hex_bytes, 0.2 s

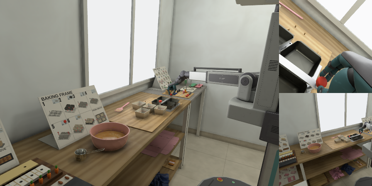R 338 474 1852, 0 100 -1, -87 0 49, 17, tips 14 31 121, 24 63 123, 7 62 123, -8 29 69, -16 30 59. Base. Camera 570, 1 25 97, 100 -4 0

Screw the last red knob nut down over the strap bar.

7FD7F78017FF7FECABFA78008008008008008008008008008017FC7F27FD80C7EF800800800
